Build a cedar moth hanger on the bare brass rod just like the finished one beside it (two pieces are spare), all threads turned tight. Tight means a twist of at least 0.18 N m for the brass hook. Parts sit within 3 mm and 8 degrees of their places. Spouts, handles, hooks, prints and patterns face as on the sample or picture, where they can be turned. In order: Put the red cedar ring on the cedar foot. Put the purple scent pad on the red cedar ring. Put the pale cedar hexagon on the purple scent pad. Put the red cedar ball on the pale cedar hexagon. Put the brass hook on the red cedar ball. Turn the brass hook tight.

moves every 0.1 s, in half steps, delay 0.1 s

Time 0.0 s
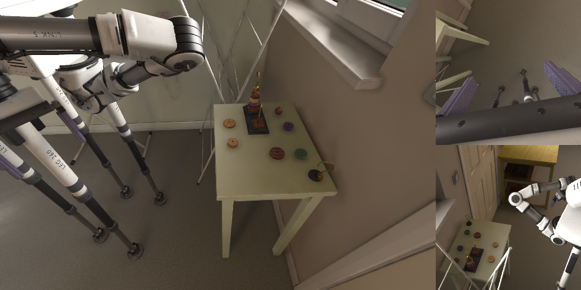C546 R415577318523596482434502425110e481541366

hold
B502497500
B505490500
B510480500
B515471500
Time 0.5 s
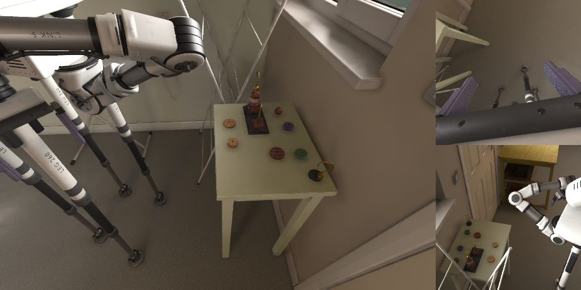C546 R415577317523596482434502425110e482541365

B518466500
B519465499
B518467499
B515473500
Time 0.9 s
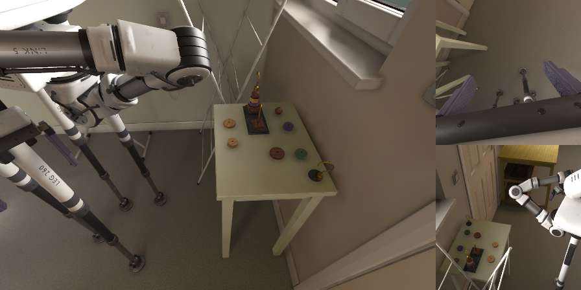C546 R419577300523596482434502425110e485541350

B510481500
hold
hold
hold
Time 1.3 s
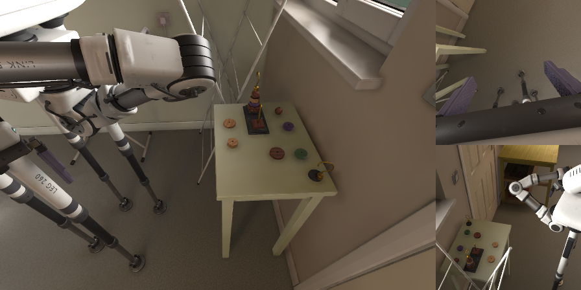C546 R421577292523596483434502425110e487541341

hold
hold
hold
hold
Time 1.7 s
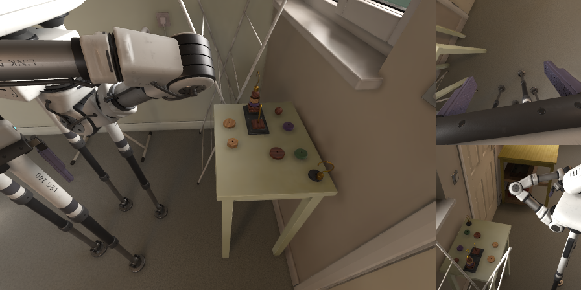C546 R421577293523596482434502425110e487541341

R518504512500498500468
R540510525500494500500
R565516541501490497500e526518593
R583524554501486497500e516510635
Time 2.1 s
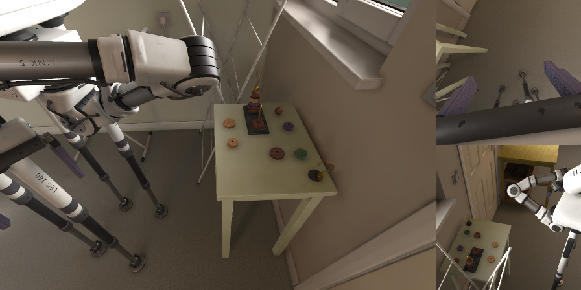C546 R426579296523596483436502423106e489543345

R592528561503482497500e508514653
R595530562503480497500e494516655
R596532559502478495500e480514652
R594532560502478493500e467512646
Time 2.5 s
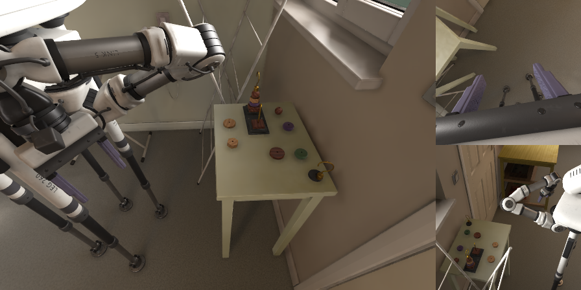C546 R446585308528595488446505416078e492546375

R595532562502476493500e450508637
R595532562502474493500e452518620
R597532561502472493500e447516606
R596534559499472492500e442512593
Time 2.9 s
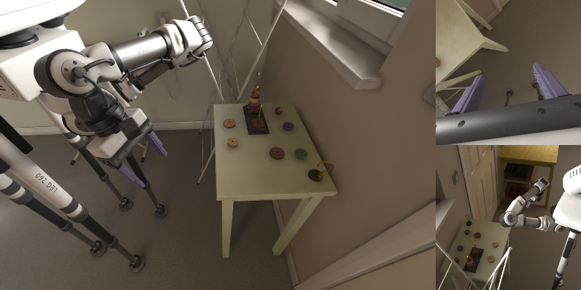C546 R465591321533594494462507408078e483549403

R595534562501472491500e446516583
R595532562500472489500
R597534561500472489500
R596534559498472490500
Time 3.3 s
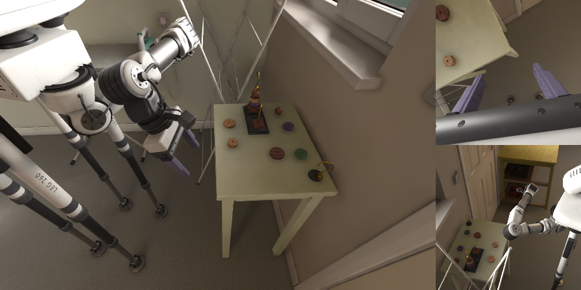C546 R485598333540592501482509402078e473554421

R594534560498474488500
R594534560498474488500
R594536560498474488500
R595536557498474488500
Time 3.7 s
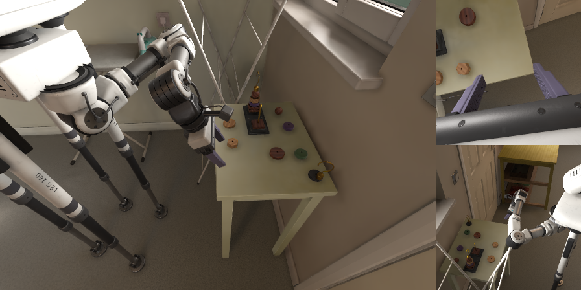C546 R505606345545589507501508400078e466560430

R595536557498474488500
R595536557498476488500
R595538557498478488500
R595538557498480488500
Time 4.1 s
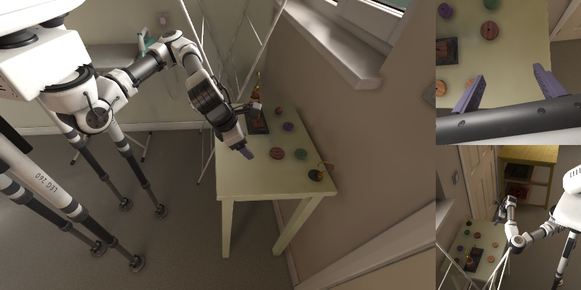C546 R525613358550586514519505402078e463566433

R595540555498482488500
R592540554498484490500
R583540547499488492500
R569538540497492493500
